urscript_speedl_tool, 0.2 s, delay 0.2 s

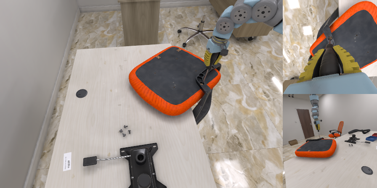R 341 604 680, -1 100 0, -97 -1 -25, 17. Base. Camera 854, -1 78 63, 100 2 0

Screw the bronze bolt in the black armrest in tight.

speedl(in_tool([-0.003, 0.001, 0.001, 0.00, 0.00, 0.00]), a=5)
rq_move(243)
set_base([0.000, 0.000, 0.00])
